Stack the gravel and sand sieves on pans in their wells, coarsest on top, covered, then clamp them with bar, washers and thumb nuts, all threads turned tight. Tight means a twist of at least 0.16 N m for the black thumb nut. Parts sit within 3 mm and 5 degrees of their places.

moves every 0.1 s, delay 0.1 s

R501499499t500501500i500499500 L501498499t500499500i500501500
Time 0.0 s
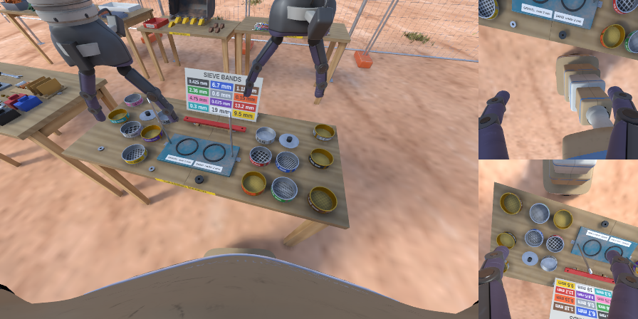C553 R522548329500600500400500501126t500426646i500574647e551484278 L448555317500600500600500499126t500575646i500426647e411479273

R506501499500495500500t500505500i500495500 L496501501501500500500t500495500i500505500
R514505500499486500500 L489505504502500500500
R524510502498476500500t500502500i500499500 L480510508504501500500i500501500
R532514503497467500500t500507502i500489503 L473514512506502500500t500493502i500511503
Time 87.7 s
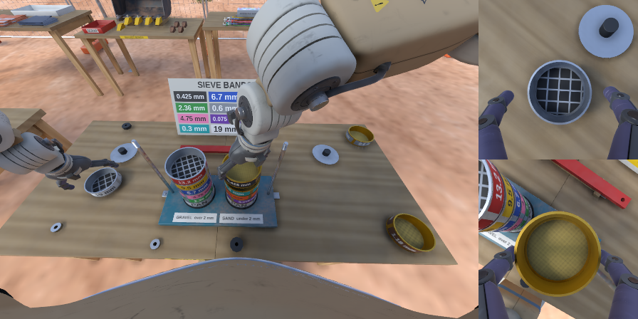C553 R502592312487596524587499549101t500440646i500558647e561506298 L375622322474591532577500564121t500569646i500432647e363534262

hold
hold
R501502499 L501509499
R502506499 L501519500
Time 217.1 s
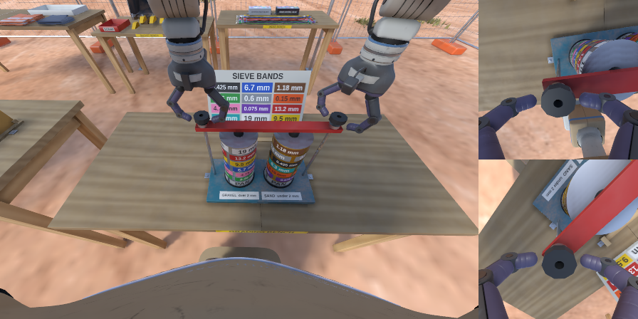C553 R561571332500600500428500569051t500467631i500534632e590490283 L476571332499600499600501500051t500533631i500466632e439490288

R499499499500448500500e500504504 L499498499500446500500
R499498499500448500500 L499499498500447501500i500501500e501507506
R499499499500448500500e500504504 L499499498500447501500e502504503
R499498498500447500500 L500499498500446500500e501503502
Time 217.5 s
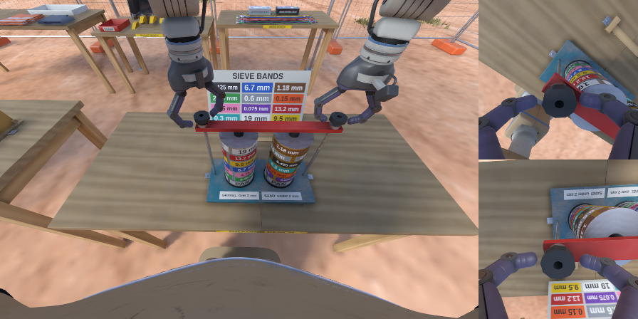C553 R561571332500600500400500500050t500467631i500534632e589489283 L476571332500600499571501571050t500533631i500467632e438493291

R500498498500446500500e500504504 L500499499500445500500e500503502
R499498499500448500500 L499499499500446500500e499503503
R499499499500448500500e499504504 L499498499500446500500e498504503
R499498499500447500500 L499499499500446500500e499503502
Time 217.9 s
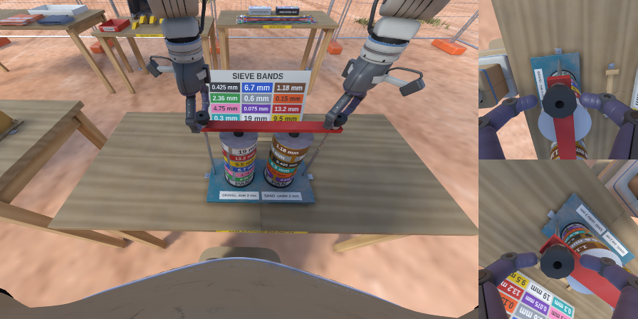C553 R561571332499600500429499430050t500467631i500534632e589489283 L476571332501600499498501600050t500533631i500467632e438493291

R499498499500447500500e498503504 L499499499500445500500e499503502
R499498499500448500500e500505505 L499498498500446500500e499503503
R499499499500447500500 L499498498500445500500e499504503
R500499499500448500500e499503503 L499499498500446500500e500502502
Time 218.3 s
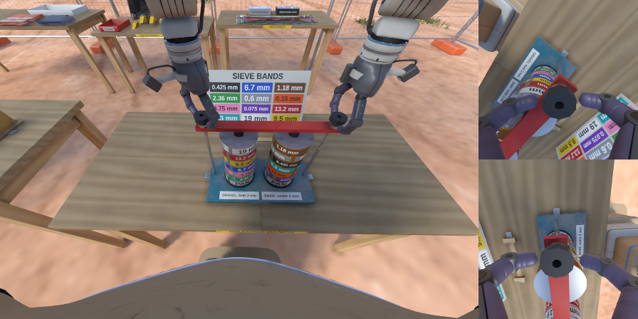C553 R561571332500600499498499400050t500467631i500534632e589489283 L476571332501600500427501568050t500533631i500467632e437493291

R500498498500454500500 L499499498500453500500
R499498499500463500500e499503504 L499499499500463500500e501502501
R499498499500479500500 L499499499500479500500
L499498499500493500500
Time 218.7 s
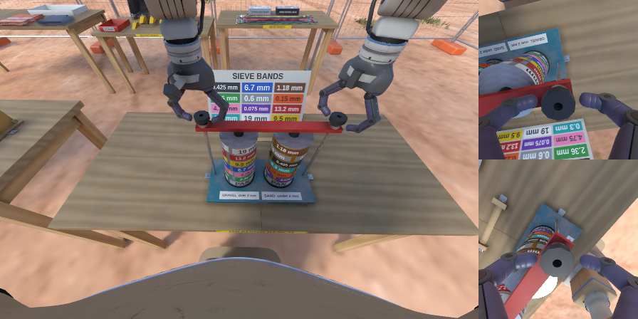C553 R561571332500600499556499417050t500467631i500534632e588489283 L476571332501600501401501513050t500533631i500467632e436493291

hold
R499499499501500500500
hold
R499498498500500500500
